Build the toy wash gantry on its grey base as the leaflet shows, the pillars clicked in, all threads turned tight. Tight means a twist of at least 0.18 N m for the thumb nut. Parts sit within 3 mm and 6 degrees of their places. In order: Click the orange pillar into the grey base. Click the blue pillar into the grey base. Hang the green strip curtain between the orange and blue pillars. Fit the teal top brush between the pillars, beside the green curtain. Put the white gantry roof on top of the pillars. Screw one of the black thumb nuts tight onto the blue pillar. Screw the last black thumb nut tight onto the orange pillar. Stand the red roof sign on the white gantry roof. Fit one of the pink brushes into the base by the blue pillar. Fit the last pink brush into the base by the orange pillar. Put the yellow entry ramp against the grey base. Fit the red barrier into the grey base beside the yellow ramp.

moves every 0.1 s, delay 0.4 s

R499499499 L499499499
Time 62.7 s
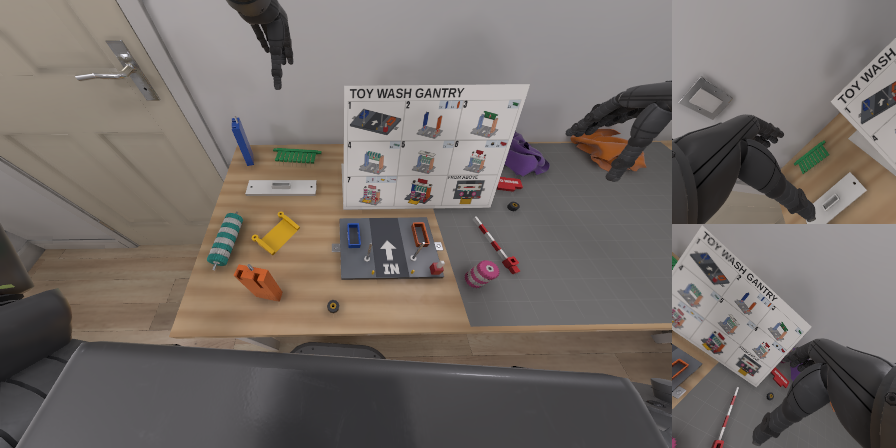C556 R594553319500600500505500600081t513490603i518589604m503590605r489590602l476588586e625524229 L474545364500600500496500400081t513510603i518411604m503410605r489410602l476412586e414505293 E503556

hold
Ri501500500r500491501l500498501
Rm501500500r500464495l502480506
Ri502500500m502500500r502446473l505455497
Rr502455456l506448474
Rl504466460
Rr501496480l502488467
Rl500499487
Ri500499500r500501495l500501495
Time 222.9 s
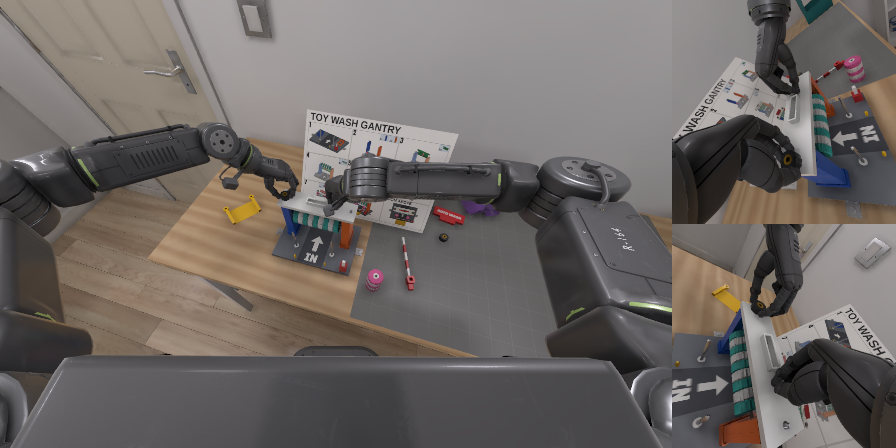C556 R499613338500600501451499587000t512538603i520541604m505541604r492536547l482535543e585563306 L464612349501600501404501472017t514475604i522445605m504447605r492464547l482465542e393553291 E500556

Rt500478502i501521502m501519501r500499504l501497504 L501500499i500499500m500499500
Rt501474502i501523501m501522501r500498507l500499504 Lt500501500i500498500m500498500
R501501499t500475501i500523500m500520500l500499503 Lt499501500i500498500m500497500
R501501499t500478499i500522499m500515499l500500502 L500498499t499502500i500497500m500496500
R500494499t500483499i500522500m500507500r500500502 L500492499t498509499i499492499m501490500r500500501l500501501
R500485499i501515499m500500501l501500501 L500484500500499500500t497510499i499493500m501492500r500502505l500502504
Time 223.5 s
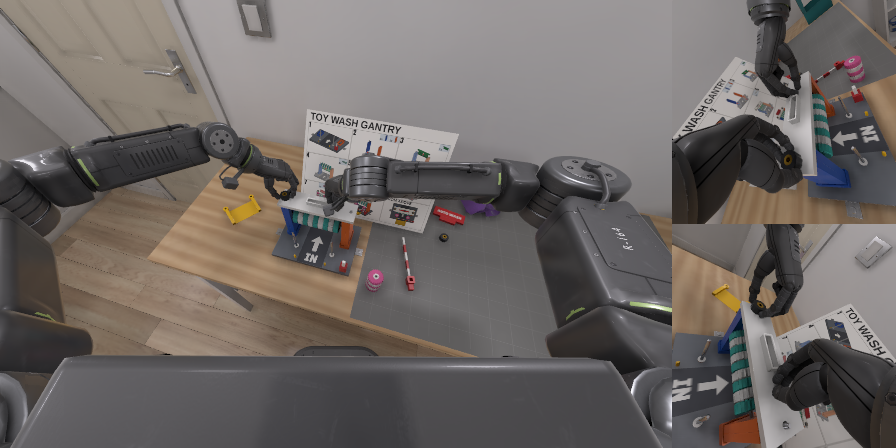C556 R499612338500600500451500587009t513530604i520550605m505553605r492534550l482533545e585563305 L464612348501600501404501473021t515478605i522443606m504446605r492464547l482465542e393553290 E500556

R507472499t500497500i500501501m500500501l501500502 L501475498500494500500t498506500i498496500r500501504l501503504
R518468498500499500500t500509501i500492501m500498500 L503471497500487500500t499501500r500502504l501501505
R538485499500498500500t500503501i500494501m500498500 L510480495500478501500i499500500r500502503
R555509499500497500500t500506501i500494501l500500501e546499470 L518493493499472501500l500500503
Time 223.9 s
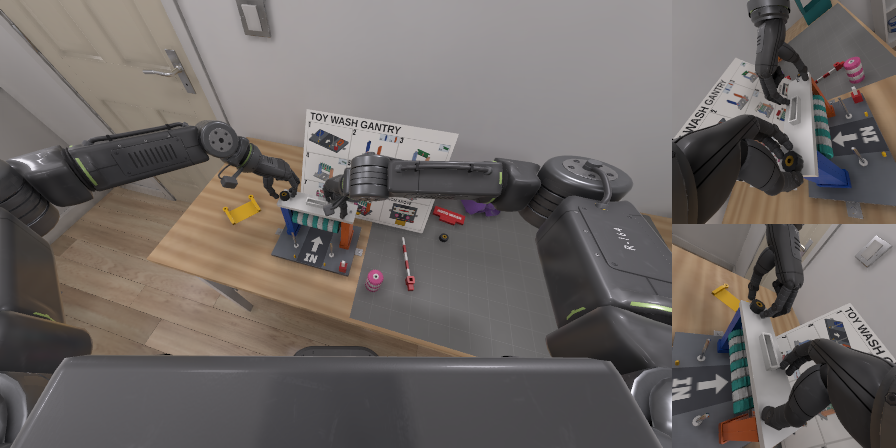C556 R499611338501600500451500587056t513504604i519575604m506570605r492534555l482533548e586562304 L464610348501600500404501473036t514485604i521436605m505438605r492465548l481466544e392552289 E500556

R567528499500496500500t500503500i500499500m500498500e552505460 L523496492499470501500r500500502
R571535499500495500500t500508499i500497500m500496499r500500499l500500499e552505454 L524494492499469500500
R572535498500495500500t500502500m500499500r500501500l500500501e547503452 L520499493500472500500
R572534498500495500500t500503500i500497500m500498500r500500499l500500499 L514510494500476500500r500500501
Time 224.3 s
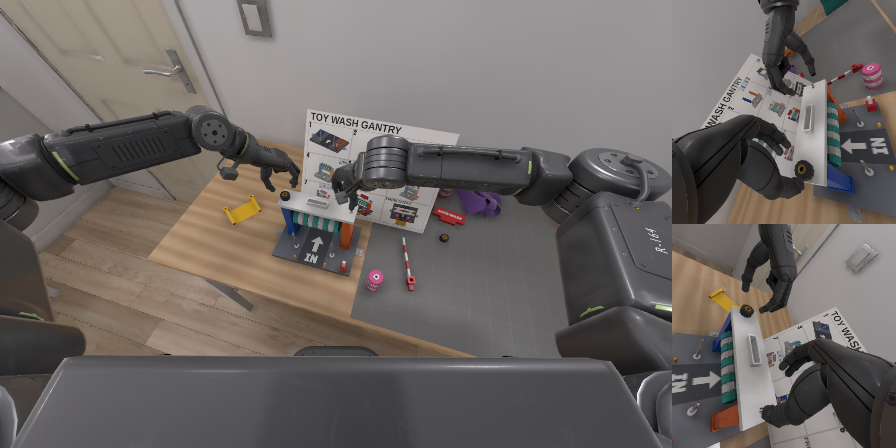C556 R507604338501600500450500587048t513508605i519570605m506568605r492534555l482533550e591558303 L466603347500600501410500457038t513486604i520435605m505436605r492467553l482467548e391548288 E500556

R573531499499495500500t500498500i501500500m500502500r500500501l500500501 L507519496500484499500r500500501
R573530499499495500500m500501500 L503521498
R574527500500495500500i500501500 L500515499r500499501
R574526499500495499500
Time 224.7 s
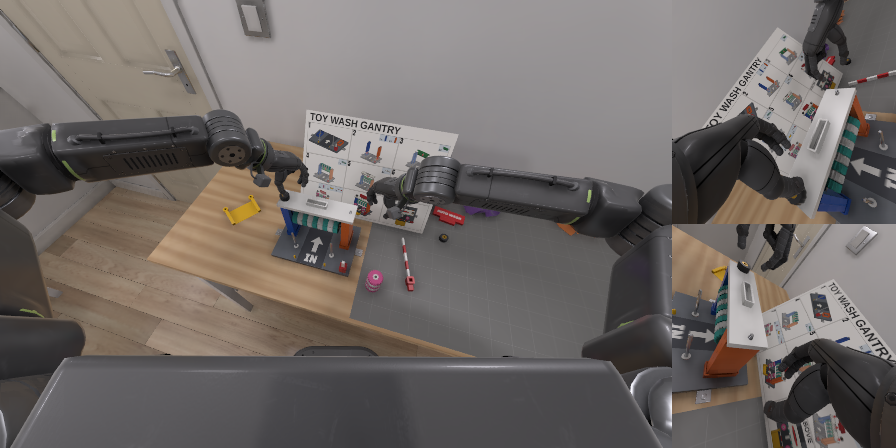C556 R530616338500600500445500584040t513513604i519567605m505565605r492534555l482533550e608560288 L473603345499600499430499429038t513486604i520435605m505436605r492467554l482467550e393543290 E500556

R575523499500495499500
R573524499500496499500
R563528499500496499500
R549532499
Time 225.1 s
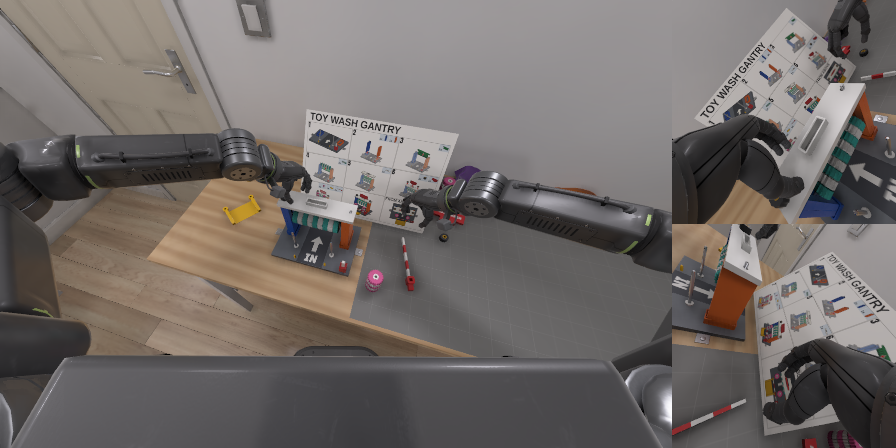C556 R555626338500600499440500580042t513512604i520567605m506566605r492534556l482533550e620559272 L474609344500600499437499422038t513486604i520435605m505436605r492466555l482467550e395547292 E500556

R529532499
R513528499e496507508
R503518499
R500508499501500500500
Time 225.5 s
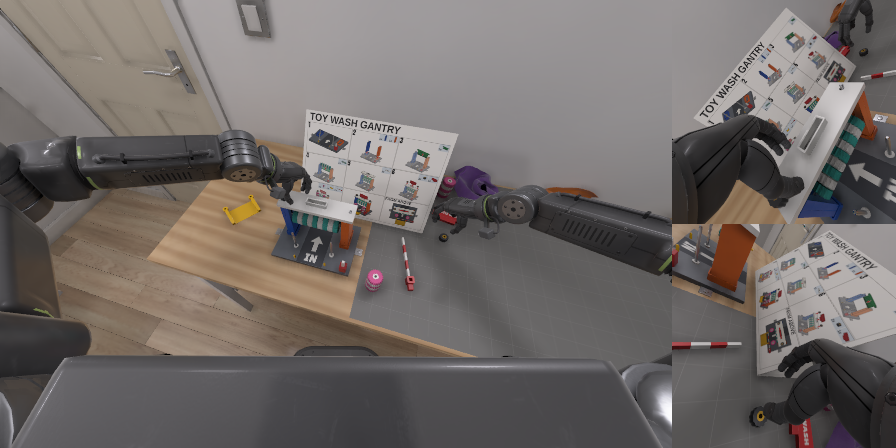C556 R581636339500600499436501577042t513512604i520567605m506566605r492534556l482533550e624559262 L474609345500600499437500422038t513486604i520435605m505436605r492466556l482467550e394547292 E500556

hold
hold
hold
hold
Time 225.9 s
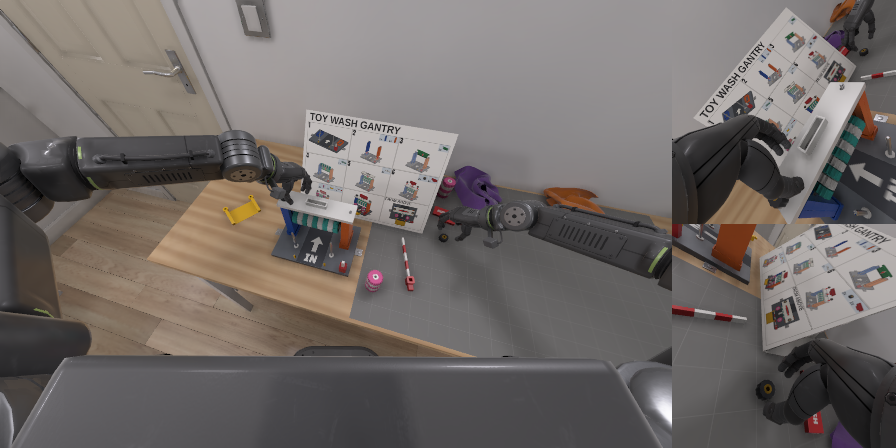C556 R585644339500600499436501576042t513512604i520567605m506566605r492534556l482533550e623561263 L474609345500600499437500422038t513486604i520435605m505436605r492466556l482467550e395547292 E500556

hold
R498499499
L499499498
R498499500
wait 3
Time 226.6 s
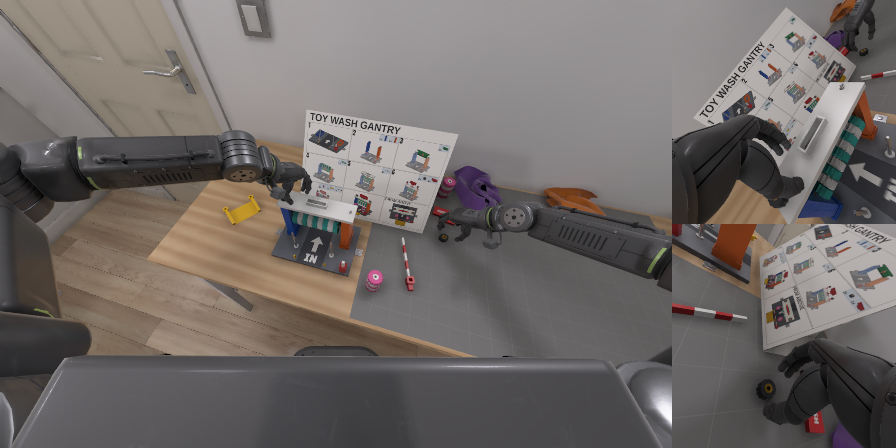C556 R584644339500600500436500577042t513512604i520567605m506566605r492534556l482533550e623561263 L474609345500600499437500422038t513486604i520435605m505436605r492466556l482467550e395547292 E500556

R499502498
R499507498
R498513498
R498516499
R498516499
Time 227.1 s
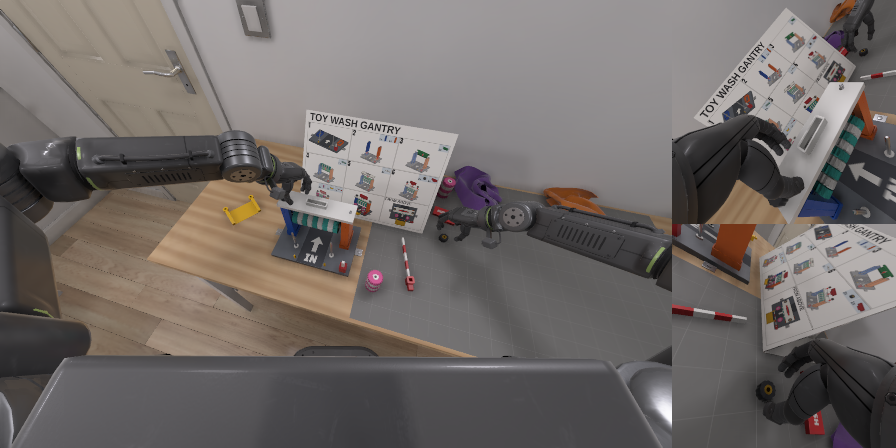C556 R584644339500600500436500577042t513512604i520567605m506566605r492534556l482533550e623561264 L474609344500600499437500422038t513486604i520435605m505436605r492466556l482467550e394547292 E500556

R499512499
R500507499
L499499499
hold
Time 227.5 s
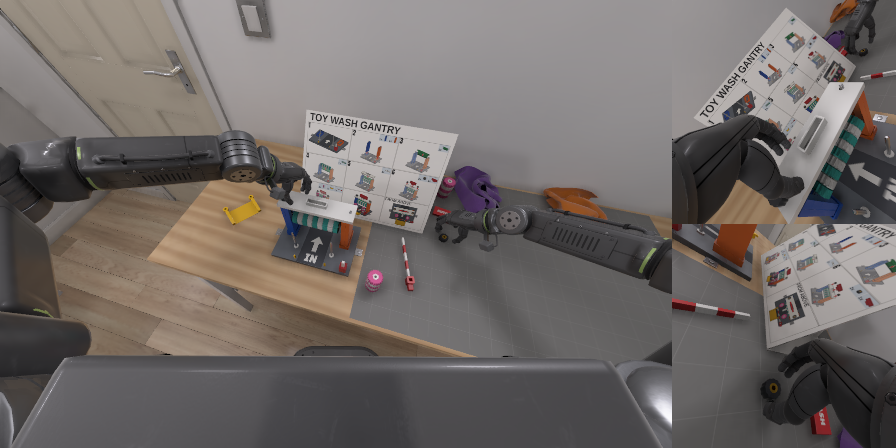C556 R584648339500600499436500577042t513512604i520567605m506566605r492534556l482533550e623563265 L474609344500600499437500422038t513486604i520435605m505436605r492466556l482467550e394547292 E500556

hold
hold
R499499499t500505500i500495500m500495500 Lt500495500i500505500m501504500
hold
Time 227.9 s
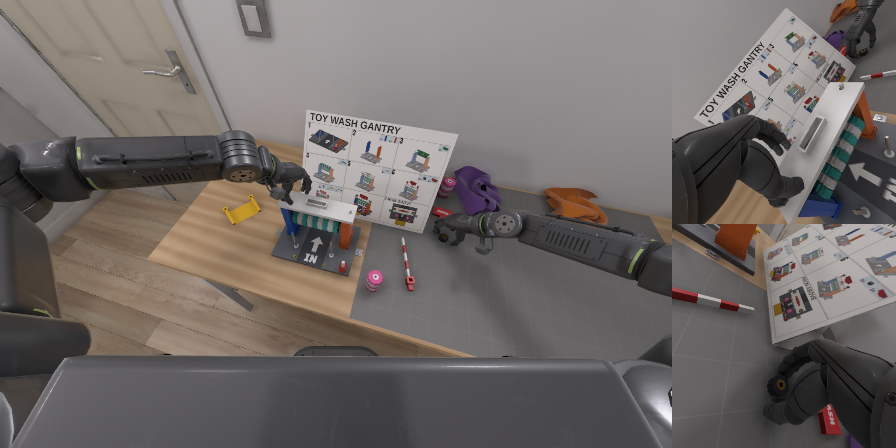C556 R584651338500600500436500577042t513512604i520567605m506566605r492534556l482533550e622564266 L474609344500600499437499422038t513486604i520435605m505436605r492466556l482467550e394547292 E500556

Rt500505500i500495500m500495500 Lt500495500i500505500m500504500
Rt500504500i500495500m500495500 Lt500496500i500505500m500504500
Rt500504500i500495500m500495500 Lt500496500i500505500m500504500
Ri500495500m500495500 Lt500496500i500505500m500504500
Rt500504500i500495500m500495500 Lt500496500i500506500m500504500
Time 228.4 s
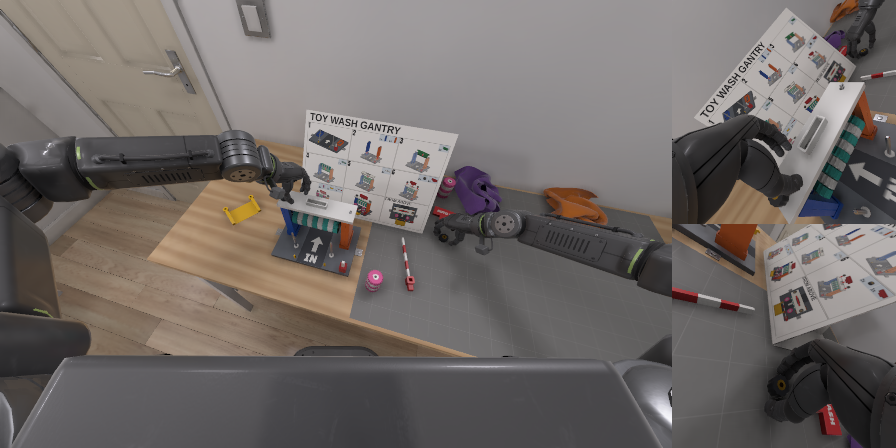C556 R584651338500600500436500577033t513516604i520562605m505562605r492534556l482533550e622564266 L474609344500600499437500422030t513482604i520440605m506440605r492466556l482467550e394547292 E500556

Ri500495500m500495500 Lt500496500i500506500m500504500
Rt500504500i500495500m500495500 Lt500496500i500506500m500504500
Rt499500500i500499500m500499500 Lt500496500m500504501
Rt500505499i500499499m500498499r500500499l500500499 Lt500496500i500503500m500504501
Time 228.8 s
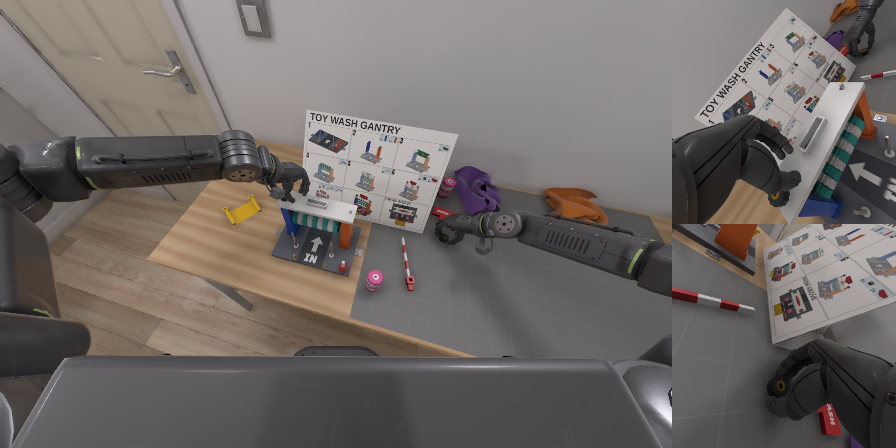C556 R584651338500600500436500577025t513519604i520557605m505557605r492534556l482533550e622564266 L474609344500600499437500422021t513478604i520445605m505444605r492466556l482467550e394547292 E500556

Rt501511498i500497499m500497498r500500497l500500498 Lt499496500m500504500
Rt501514497i499495499m499495498l501500498 Lt500499499i500502499m500502499
Rt501512497i499495499l501500498 Lt500494498i499503498m500503498r500500499
R499495499500499500500t501512497i499493498m500493498r500500498l501500498 Lt500499500i500501500m500501500r499500500
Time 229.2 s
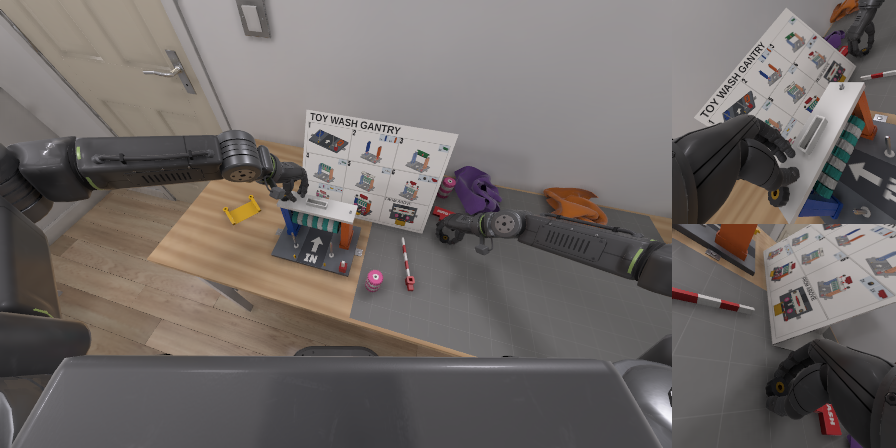C556 R584651339500600500436500577022t513519605i520554606m506554606r492534556l482533550e622564266 L474609344500600499437500422011t513474605i520451606m505448605r492466556l482467550e394547292 E500556

R499488499r500500498 Lt500495499i500501500m500502499r500500499
R493478499500497500500r500500498l500500498 Lt501493498i499503499m500504499r500500497l500500498
R482469498500495500500r500500498l500500498 Lt501490497i499504498m499505498l501500498
R467464498500489500500
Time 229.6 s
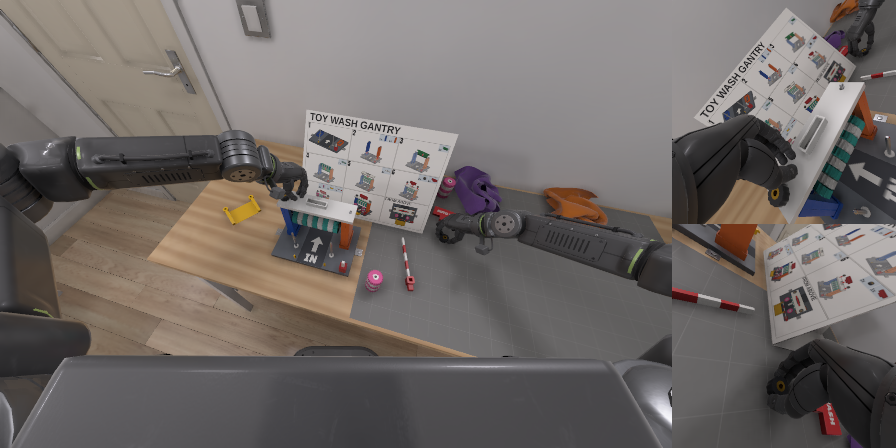C556 R584651338500600500436500576020t513522604i520554606m505554605r492534553l483533548e622564266 L474609344500600499437500422004t513469603i520454604m505452604r492466555l482467550e394547292 E500556

R451465497500484500500m499493497r500500498l500500498 Lt500499500i500501500m499500500r500500498l501499498
R442467497500478500500e492494521 Lt499506502i501497501m501496502r500500502l500500502
R438469497500475500500 L499500499m501496502r500500502
R439470497500473500500r500501498l500501499
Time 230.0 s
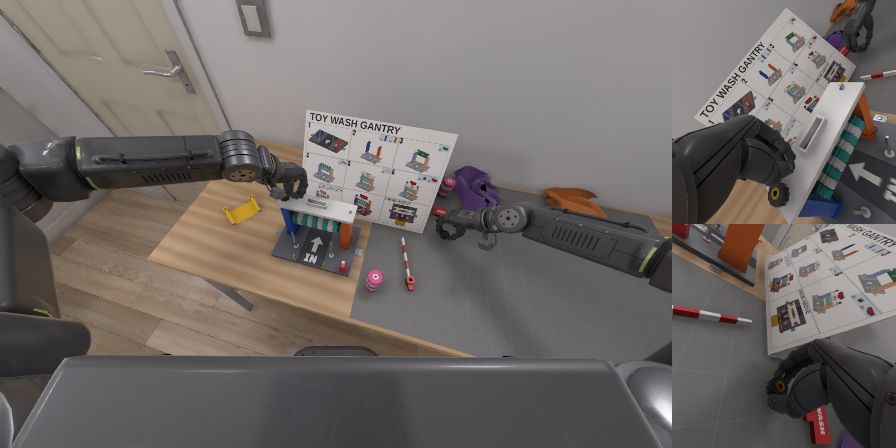C556 R580644338500600500432500574019t513522604i520554605m506554606r492534551l482533546e623562265 L474609344500600499437499422000t513464602i519456604m505456603r492466553l482467548e394547292 E500556

R441470496500472500500 Lt500502501r500500502
R443469496500471500500
R444469496500470500500
R443468497500470501500e473497538
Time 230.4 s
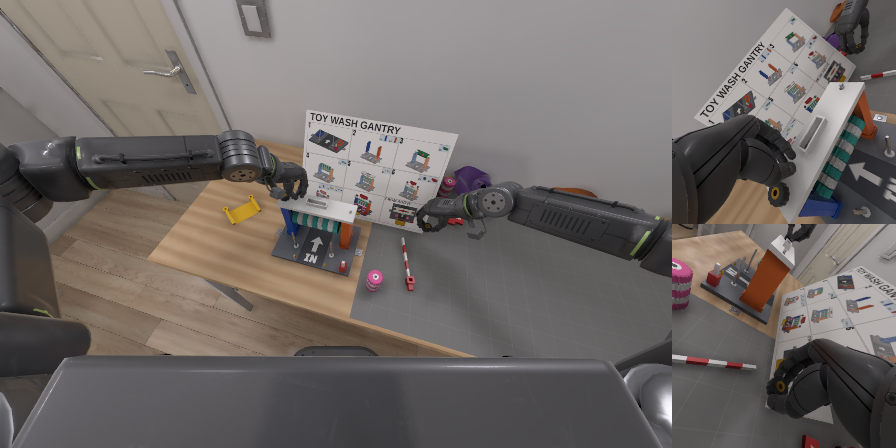C556 R562633338501600500416501554019t513522604i520554605m505554605r492533549l482533544e621560269 L474609344500600499437499422002t512468604i520453605m505453605r492466554l482467549e394547292 E500556

R443467497499471501500r499501499l500501499e469494540
R442465497499472500500e465493540
R441464496500474500500e462491539
R442465496500477500500e459490537
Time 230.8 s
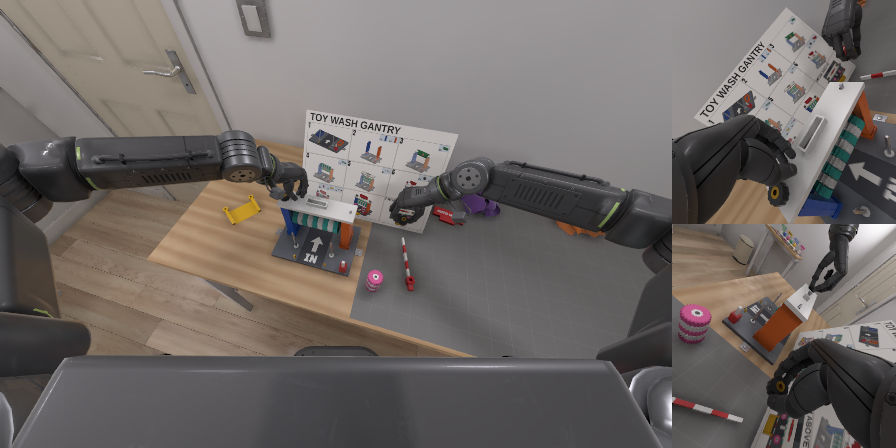C556 R542623336501600500403501522019t513522604i520554605m505554605r492534548l482534544e615559280 L474609344500600499437499422004t512469605i520453605m505452605r492466555l482467550e394547292 E500556

R445469496500482500500e459490533
R457480497500487500500
R473498498
R489508498500497501500
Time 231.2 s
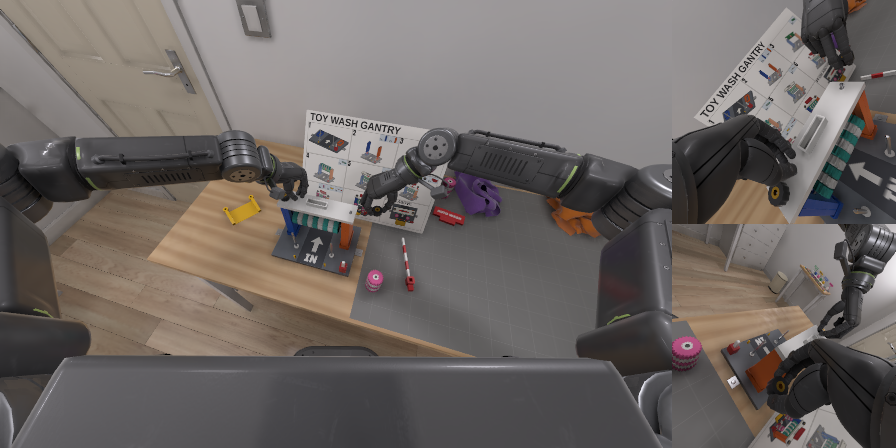C556 R522611335501600500401501490019t513522604i520554605m505554605r491535547l482535543e604557293 L474609344500600499437499422004t512469605i520453605m505452605r492466555l482467550e395547292 E500556

R498509499
hold
hold
hold
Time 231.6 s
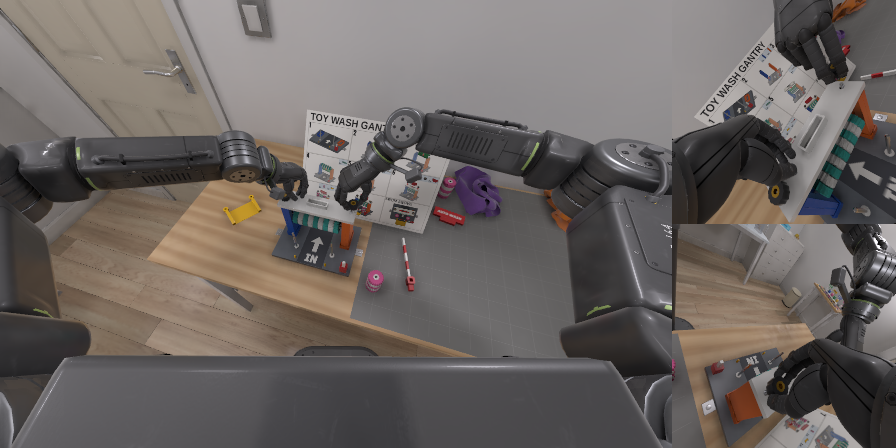C556 R509606335501600500403501475019t513522604i520554605m505554605r491535547l482535543e592554302 L474609344500600499437500422004t512469605i520453605m505452605r492466555l482467550e395547292 E500556

hold
hold
R501500498 L501499499
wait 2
R501499499
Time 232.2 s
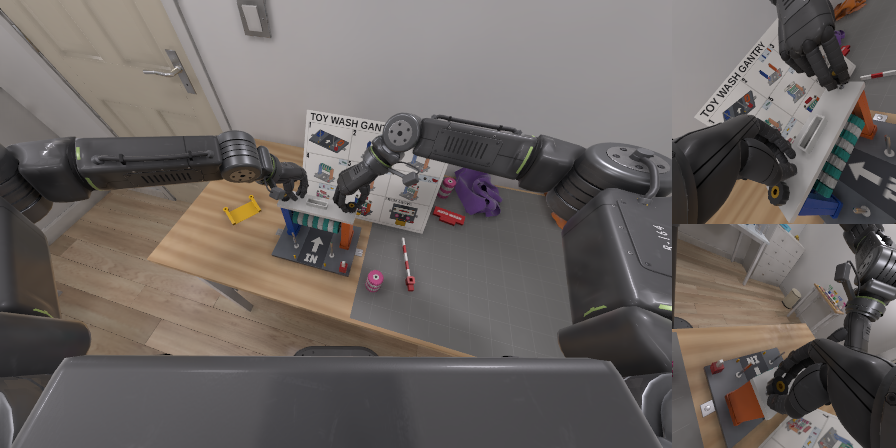C556 R508608335501600500403500475019t513522604i520554605m505554605r491535547l482535543e591556303 L474609344500600499437500422004t512469605i520453605m505452605r492466555l482467550e395547292 E500556

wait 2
L501503499t500495500i500504500m500505500
L501509499501499501500
L501514499t500495500i500505500m500505500
L500516499t500497499i499501500m500502499
L500515499t501492497i499503499m499504498r500500499l500500499
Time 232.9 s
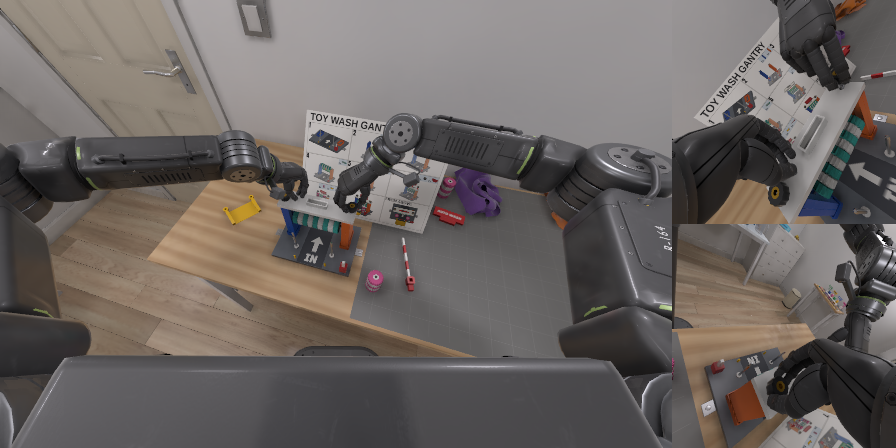C556 R509608334501600500403500475019t513522604i520554605m505554605r491535547l482535543e592556302 L474609344500600499437500422004t512469605i520453605m505452605r492466555l482467550e395547292 E500556

L500515499t501487495i498505498m499506497r500500497l500500498
Rt502512497i498493498m500494498r500501500 L500513500t502487495i499506498l501500498
L500511501l501500498
Lr500500498l501500498
